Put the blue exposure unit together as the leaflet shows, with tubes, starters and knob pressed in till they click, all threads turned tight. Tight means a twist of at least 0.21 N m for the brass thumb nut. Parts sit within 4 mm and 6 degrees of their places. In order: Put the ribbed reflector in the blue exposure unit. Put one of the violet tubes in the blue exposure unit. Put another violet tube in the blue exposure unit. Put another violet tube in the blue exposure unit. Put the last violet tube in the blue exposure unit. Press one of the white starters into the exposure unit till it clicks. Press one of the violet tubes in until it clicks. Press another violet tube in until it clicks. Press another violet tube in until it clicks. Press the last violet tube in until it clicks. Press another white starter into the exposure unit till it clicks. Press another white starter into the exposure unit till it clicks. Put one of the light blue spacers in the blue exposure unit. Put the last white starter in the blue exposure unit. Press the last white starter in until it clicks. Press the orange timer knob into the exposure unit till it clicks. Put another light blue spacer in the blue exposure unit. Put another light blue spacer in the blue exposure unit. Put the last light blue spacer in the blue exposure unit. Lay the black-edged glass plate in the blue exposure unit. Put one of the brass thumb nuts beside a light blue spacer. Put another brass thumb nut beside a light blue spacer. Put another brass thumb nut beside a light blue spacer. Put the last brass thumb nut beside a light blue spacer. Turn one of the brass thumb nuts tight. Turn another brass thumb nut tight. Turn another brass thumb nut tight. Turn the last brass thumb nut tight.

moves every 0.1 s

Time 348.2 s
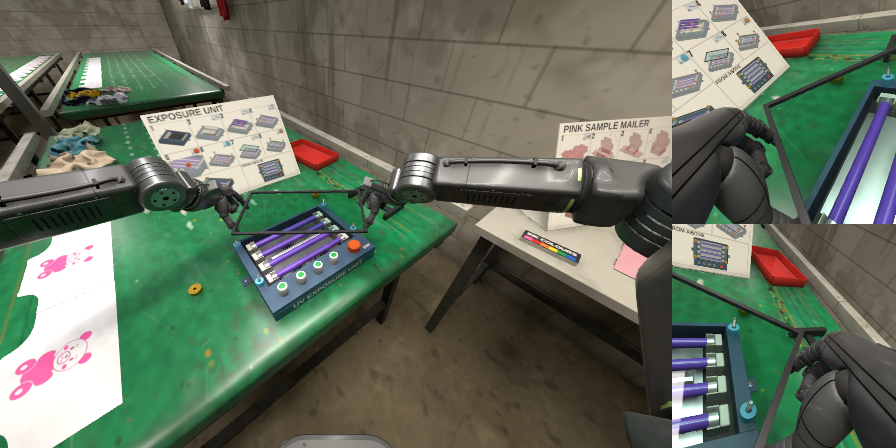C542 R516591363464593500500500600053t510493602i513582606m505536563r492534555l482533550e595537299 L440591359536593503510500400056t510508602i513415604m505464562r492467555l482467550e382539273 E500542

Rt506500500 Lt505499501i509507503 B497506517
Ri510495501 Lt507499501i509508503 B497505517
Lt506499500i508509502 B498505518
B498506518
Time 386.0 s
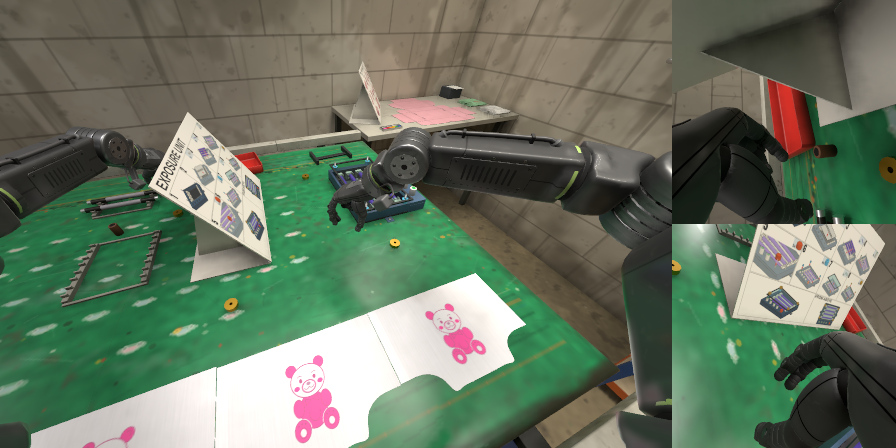C542 R505584346500600499413501549040t513513604i520566605m505566605r492534555l482533550e592536299 L373584393449581529451500413026t512487605i512434606m505463563r492467556l482467551e391544286 E500542

hold
hold
hold
hold
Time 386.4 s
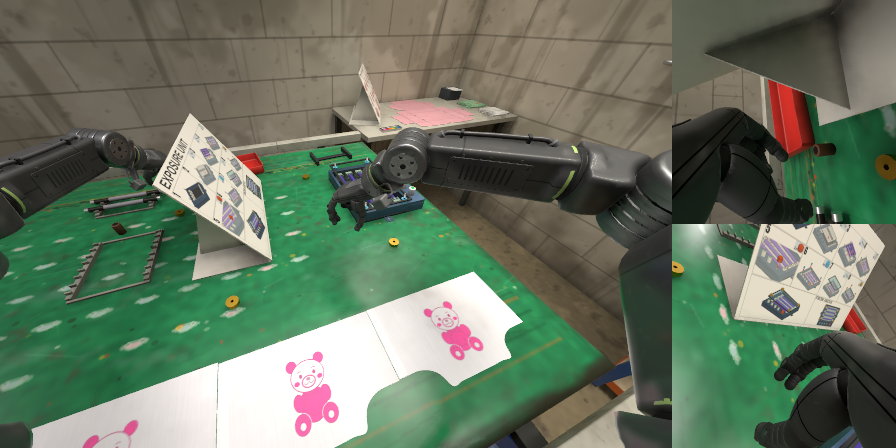C542 R505584347500600499413501549040t513513604i520566605m505566605r492534555l482533550e591536301 L372584394449581529451501413026t512487605i512434606m505463563r492467556l482467551e391545287 E500542

hold
hold
hold
hold
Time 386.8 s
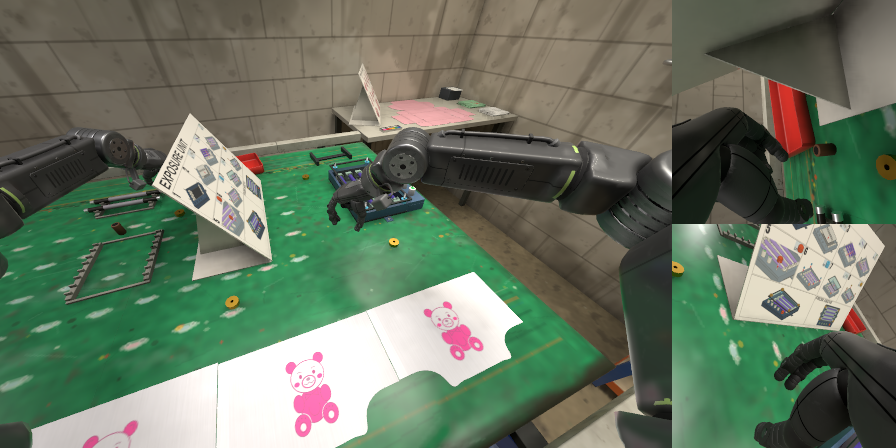C542 R505584347500600500413500549040t513513604i520566605m505566605r492534555l482533550e591536301 L372584394449581529451501413026t512487605i512434606m505463563r492467556l482467551e391545288 E500542

hold
hold
hold
R488502492 L501517497
R474505486 L501535496
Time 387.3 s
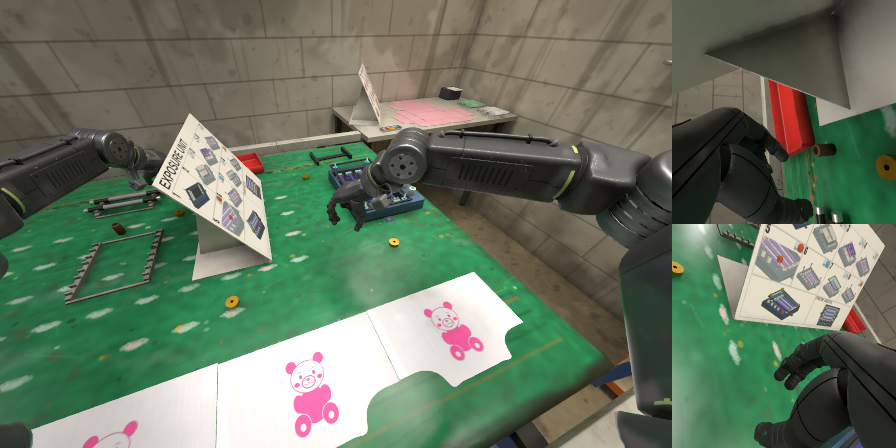C542 R504584347500600500413500549040t513513604i520566605m505566605r492534555l482533550e590536301 L372584394449581529451501413026t512487605i512434606m505463563r492467556l482467551e391545287 E500542

R456508478 L500548496
R443511472e459492517 L500548497500500501500
R436512468e451491518 L501534498
R434512466e445493517 L501517498
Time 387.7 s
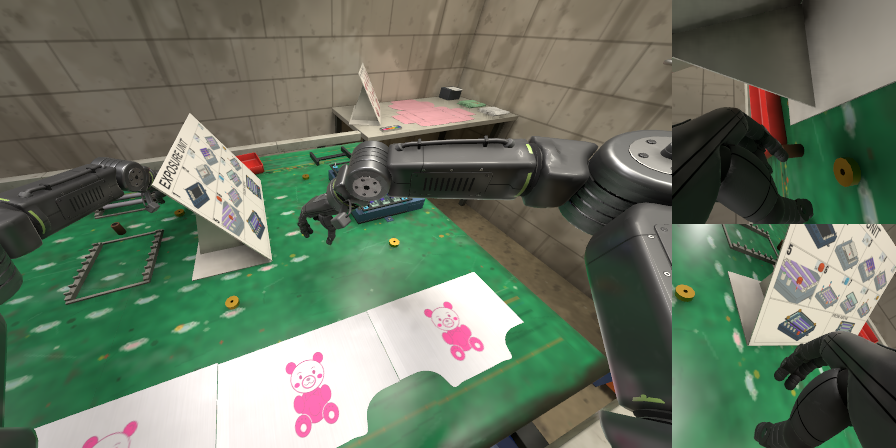C542 R489587339501600500413501549040t513513604i520566605m505566605r492534555l482533550e578534306 L372600393449581529451500413026t512487605i512434606m505463563r492467556l482467551e391551288 E500542

R434512466e441497515
R434513466e439500512
R434513466e436502508
R434514466e435504504
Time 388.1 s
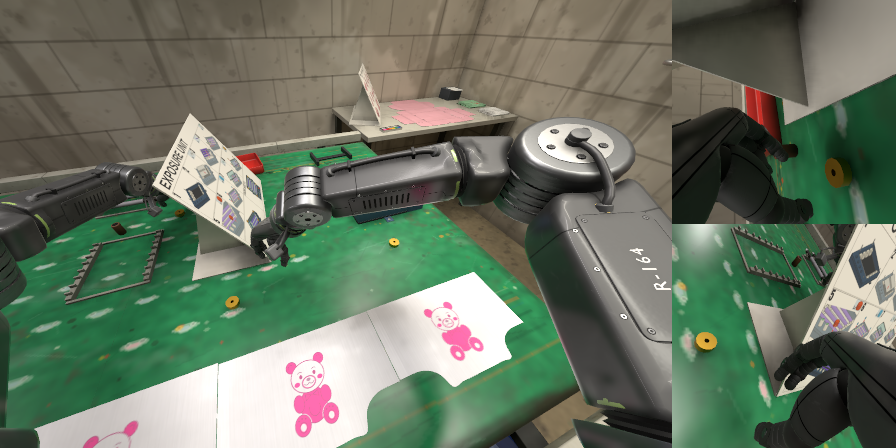C542 R467591328501600500413501549040t513513604i520566605m505566605r492534555l482533550e557533310 L372602393449581529451500413026t512487605i512434606m505463563r492467556l482467551e391552288 E500542

R436518467e438518503
R442524470e444535503
R459530479e462547504
R477532488501500502500e478551504
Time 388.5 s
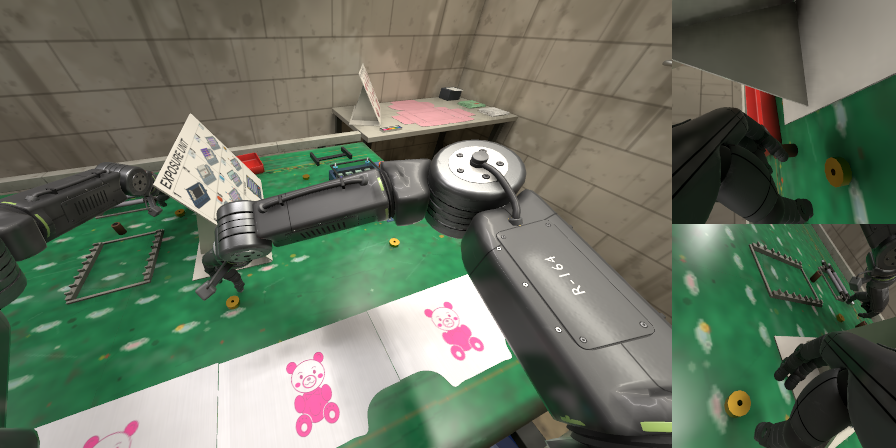C542 R444600317501600499413501549040t513513604i520566605m506566605r492534555l482533550e538541311 L373602393449581529451500413026t512487605i512434606m505463563r492467556l482467551e391552288 E500542

R491524495e492538503
Re499524502
hold
hold
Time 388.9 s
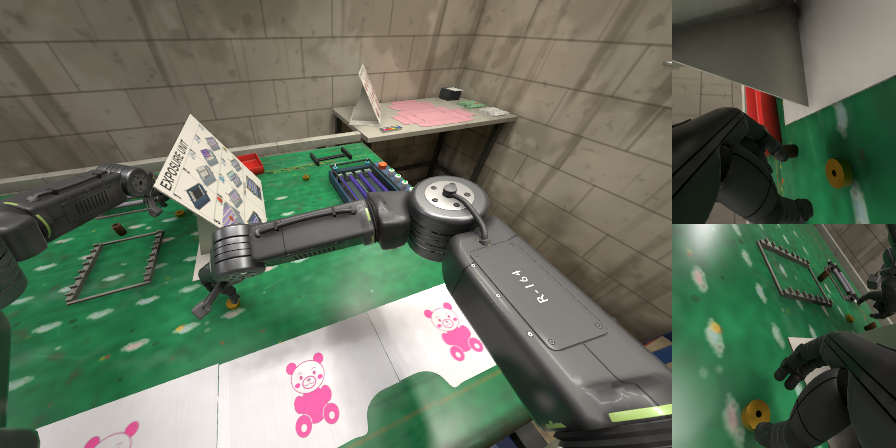C542 R441607315500600500413500549040t513513604i520566605m506566605r492534555l482533550e536552312 L372603393449581529451500413026t512487605i512434606m505463563r492467556l482467551e391552288 E500542

hold
hold
R503505500 L501506498500501500500
R504510500e502514501 L501514498e502507502
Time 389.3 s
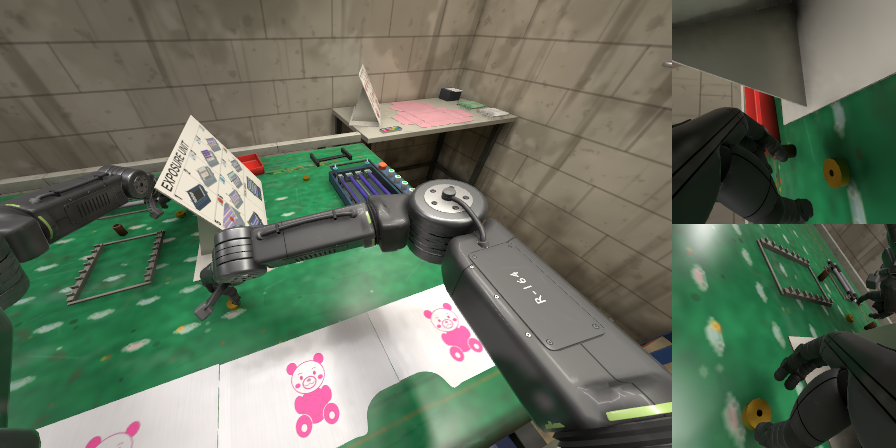C542 R441608316500600500413500549040t513513604i520566605m505566605r492534555l482533550e537553312 L372604393449581529451500413026t512487605i512434606m505463563r492467556l482467551e391553288 E500542

R504515499e503524500 L501521498e503512505
R503517499e501530499 L501524498
R502517499e500529498 L501524498
R502515499e500523498 L501522498
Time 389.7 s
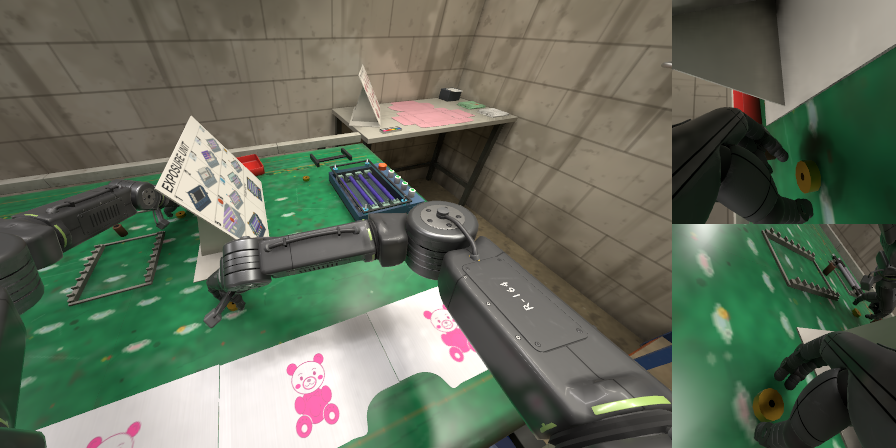C542 R442615316500600500413500549040t513513604i520566605m505566605r492534555l482533550e538562312 L372614393449581529450500413026t512487605i512434606m505463563r492467556l482467551e392557289 E500542

R502510499e500514499 L501514498500500500500
R501505499500500500500e499509499 L502506498
Re499504499
hold
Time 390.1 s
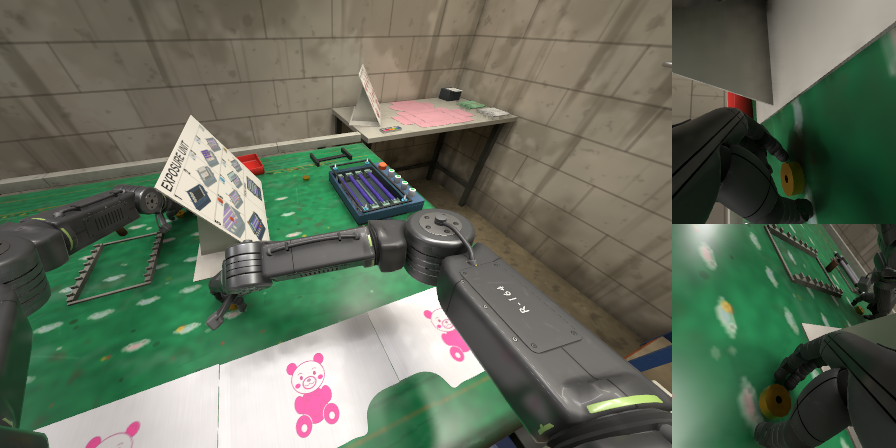C542 R442616316500600500413500549040t513513604i520566605m505566605r492534555l482533550e538565312 L372616393449581529450500413026t512487605i512434606m505463563r492467556l482467551e393559290 E500542

hold
hold
R501499499t500506500i500495500m500495500 Lt500495500i500506500
hold
Ri500495500m500495500 Lt500495500i500506500
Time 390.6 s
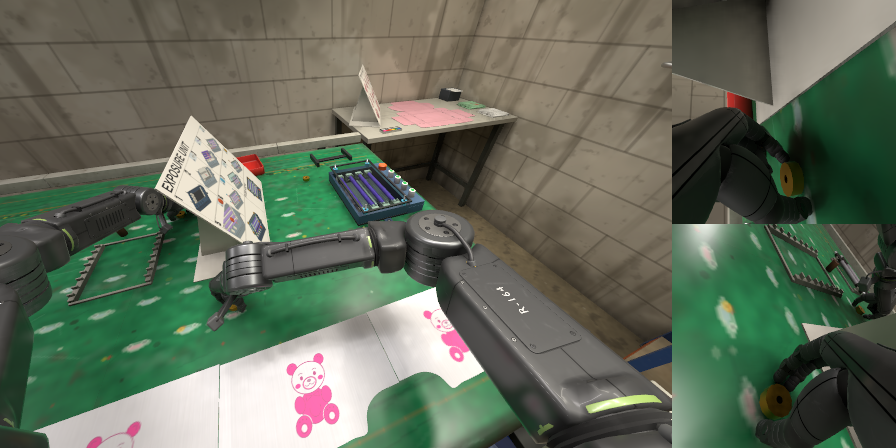C542 R442617316500600500413500549033t513517604i520562605m505562605r492534555l482533550e538565312 L372617393449581529450500413021t512484605i513438606m505463563r492467556l482467551e393559290 E500542

Rt500504500i500495500m500495500 Lt500495500i500506500
Rt500504500i500495500m500495500 Lt500496500i500506500
Ri500495500m500494500 Lt500496500i500506500
Rt500504500i500495500m500494500 Lt500495500i500503500
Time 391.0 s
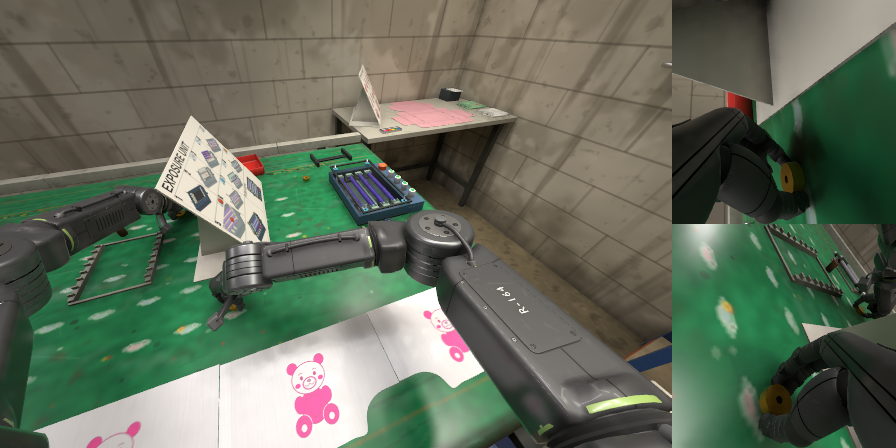C542 R442617316500600500413500549024t513521605i520557605m505557606r492534555l482533550e538565312 L372617393449581529450500413014t512480605i513443606m505463563r492467556l482467551e393559290 E500542

Rt499500500i500499500m500499500 Lt501495499i501506498m500500499r500500499l500500499
Rt500506498i499498499m500498498 Lt501489497i502512496m500500497r500500498l500500498
Rt501513497i499496499m500496498r500500498l501500498 Lt502485495i503517494r500500497l501500498
Rt502517495i499494498m499493497 Li502515495m500500497l501500498
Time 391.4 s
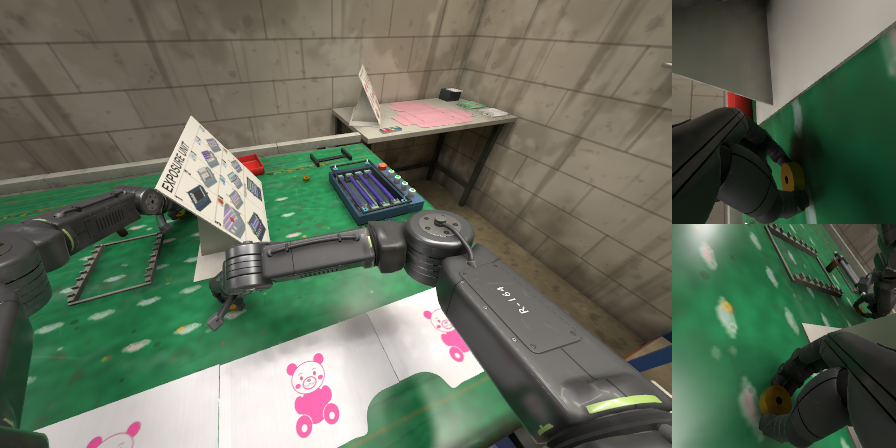C542 R442617316500600500413500549022t513522604i520556605m506556605r492534555l482533550e538565312 L372617393449581529450500413012t513479604i513445605m505463561r492467554l482467549e393559290 E500542

Rt501515496i499493498r500500497 Lt502484496m500500497r500500497l501500498
R501498499i499492498m499492497l501500498 L502497499t501484496
R501495499r500500498e500502500 L502494499m500500497r500500498l500500498
R501486499r500500498l500500498e499500500 L502486499r500500498l500500498
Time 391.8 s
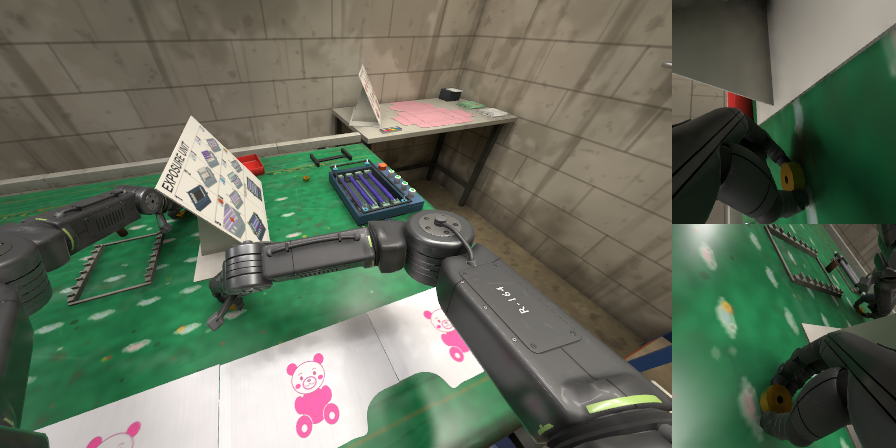C542 R442616316500600500413500549020t513523604i520556605m504556605r492534552l483533547e538565312 L372616393449581529450500413012t513479604i513445605m505463557r492467552l483467547e393559290 E500542

R501473499r500500498l500500498 L501474498
R507461501500501500500 L501461498m500500498r500500498l500500498
R518453503500503500500r500500498l500500498 L502451498
R535456506500506500500 L502448498
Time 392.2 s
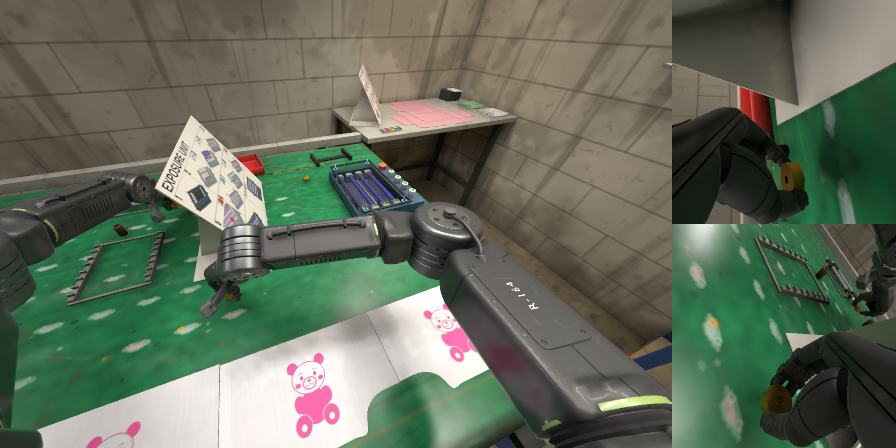C542 R444605316500600500414500550020t513523604i520556605m504556605r492534550l482533545e541561313 L372605393449581529450500413012t513479604i513445605m505463555r492467549l482467545e391554288 E500542

R551468509500509500500 L502450498m500499498r500499499l500499499
R564480512500512500500r500501498l500501499e555484502 L502462498
R571488514500514499500e563483498 L502477499e502494500
R574491515500515499500e565481493 Le503496503
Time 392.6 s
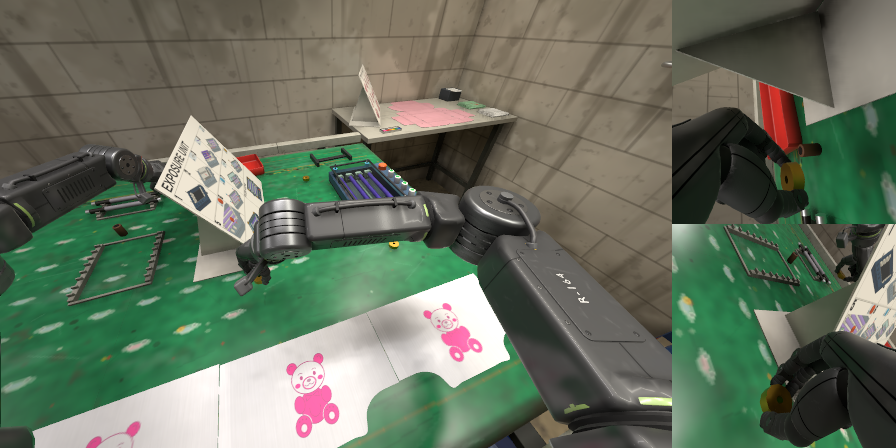C542 R463596320500600501420499561020t513523604i520556605m504556605r492534548l482534544e558555314 L372592393449581529450500413012t513479604i513445605m505462553r492466549l482466544e390548287 E500542

R575492514499516499500e566478487 Lr499499499l500499499
R576492514499516499500e567479481
R576493514499516499500e564487477 L501499498
R576493514500515499500e563495472
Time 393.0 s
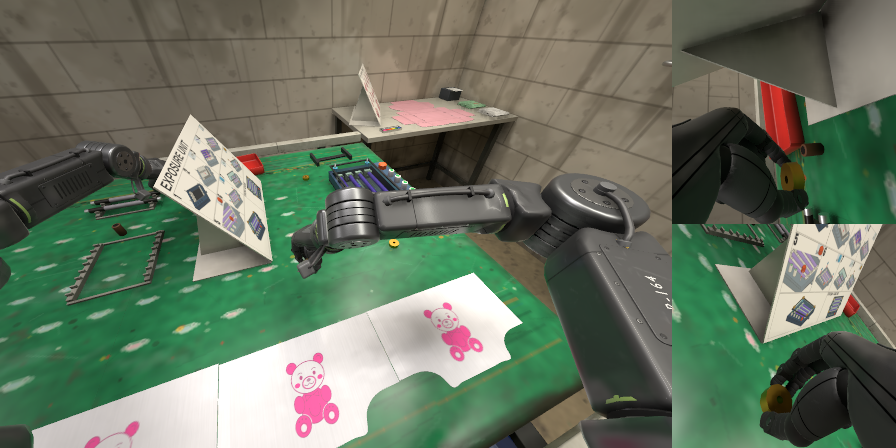C542 R488593326500600500433500574020t513523604i520556605m504556605r492534548l482534544e580548308 L372591393449581529450500413012t513479604i513445605m505462553r491465548l482465543e390547287 E500542

R576493514500515499500e559499468
R570494513500514499500e552499467 Lr500499499
R559495511499512500500e543499469
R542496507499509500500
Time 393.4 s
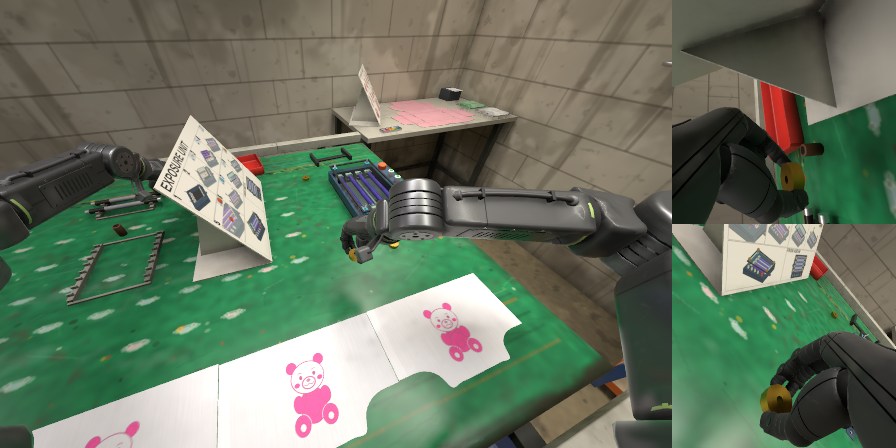C542 R511591331500600500446500584020t513523604i520556605m504556605r492534548l482534544e599548298 L372591393449581529450500413012t513479604i513445605m505462553r491464547l482465543e390548287 E500542

R523498504
hold
hold
R501500499
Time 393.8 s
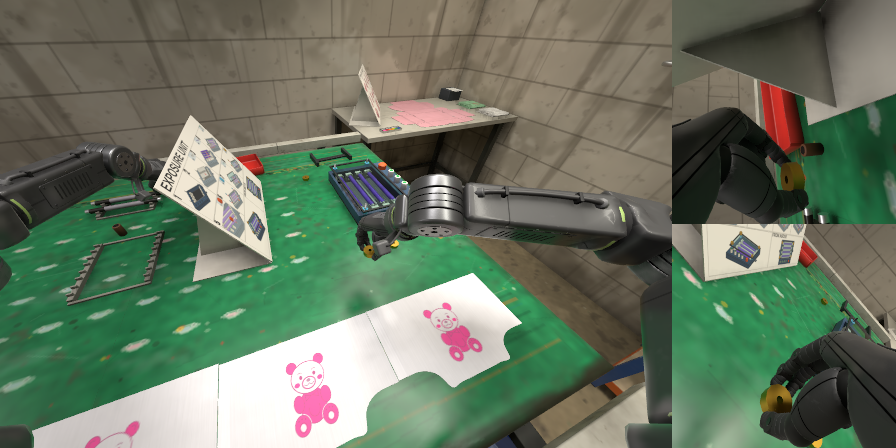C542 R517591332500600499449500586020t513523604i520556605m504556605r492534548l482534544e603548294 L372591393449581529450500413012t513479604i513445605m505462553r491464547l482465543e390548287 E500542

hold
hold
Rt499514496i499492498m501493498r500501499l500501499 B497498503
B491496509
B483493516
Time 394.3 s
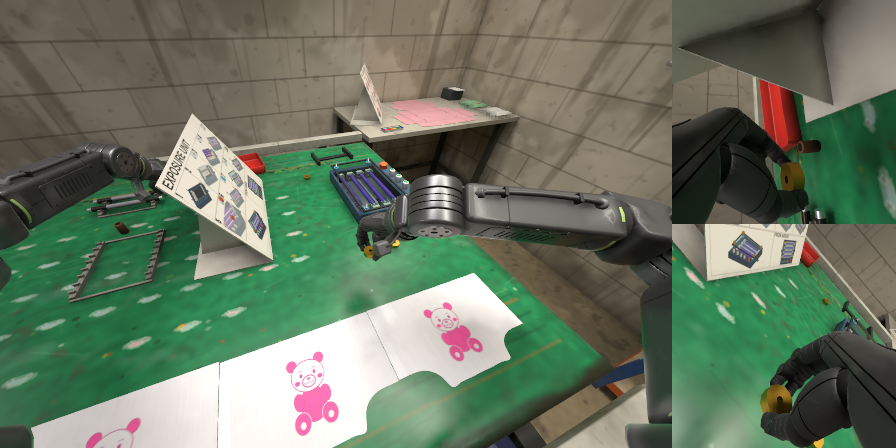C542 R517591332500600499449501586020t512523604i520556605m505556605r492535547l482534543e603548294 L372592393449581529450500413012t513479604i513445605m505462553r491464547l482465543e390547285 E500542

B477490522
B471487528
Rt502514496r499501500 B465484533
B459481538
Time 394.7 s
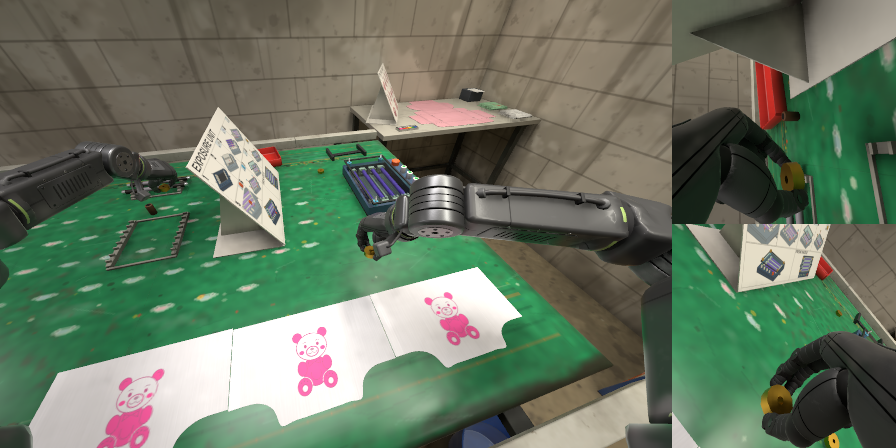C542 R517591332500600499449501586020t511523604i520555605m506556606r492535547l482535543e604548294 L372591392449581529450500413012t513479604i513445605m505462553r491464547l482465543e390547286 E500542

B455478544
B451476548
B447474552
Rt503514497m499492497 B443473555
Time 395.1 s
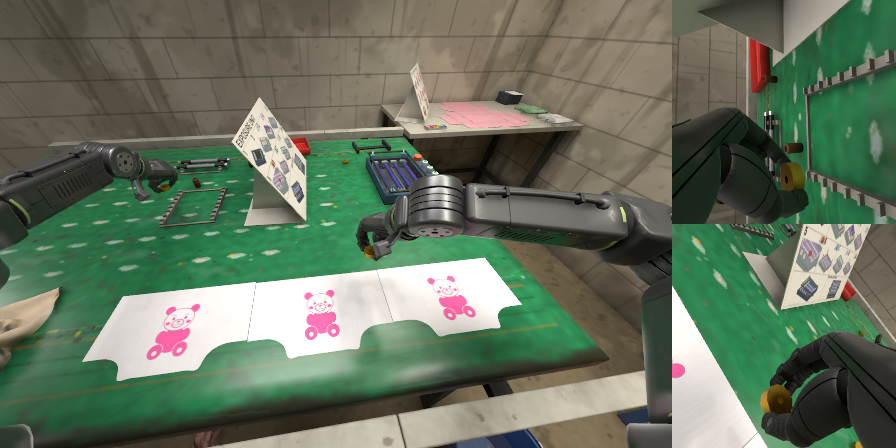C542 R517591332500600499449501586020t512523604i520555605m506556606r491536547l482535543e604548294 L372591393449581529450500413012t513479604i513445605m505462553r491464547l482465543e390547287 E500542

B440471558
B438470560
B437469562
B436468562
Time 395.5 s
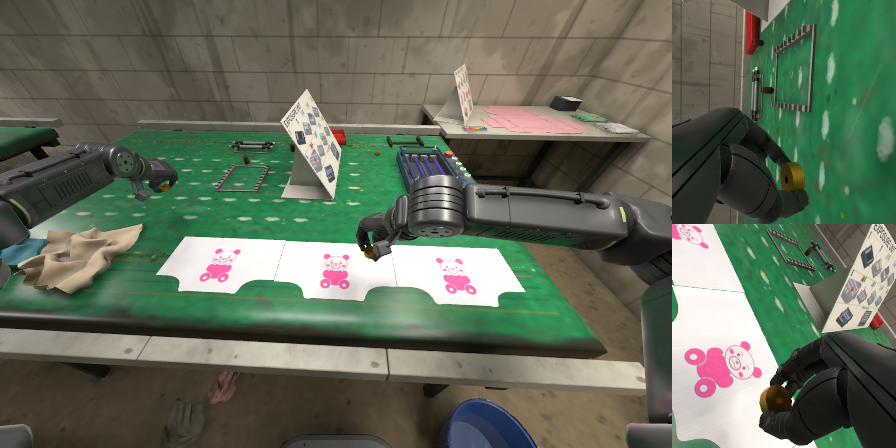C542 R517591332500600500449501586020t513523605i520555605m505555605r491536547l482535543e604548295 L372591393449581529450500413012t513479604i513445605m505462553r491464547l482465543e390547287 E500542

B436468562
B437468562
B438469561
B440470559
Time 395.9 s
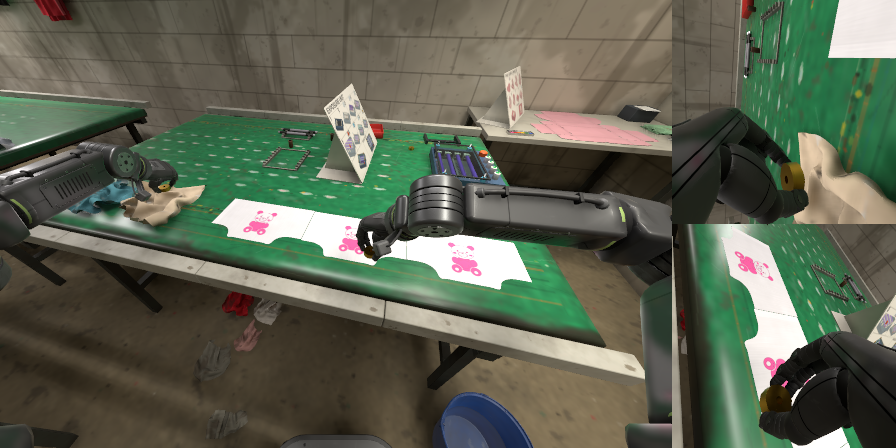C542 R517591332500600499449501586020t513523605i520555605m505555605r491536547l482535543e603548295 L372591393449581529450500413012t513479604i513445605m505462553r491464547l482465543e390548287 E500542

B442472556
B446474552
B450476549
B454478545
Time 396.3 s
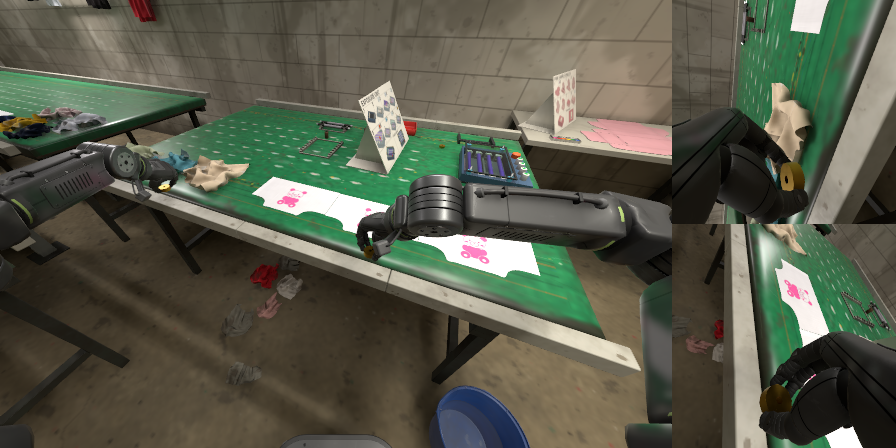C542 R517591333500600500449500586020t513523605i520555605m505555605r491536547l482535543e603548294 L372591393449581529450500413012t513479604i513445605m505462553r491464547l482465543e390548283 E500542

B458480540
Rt500515496 B464483535
B470486530
B475489523
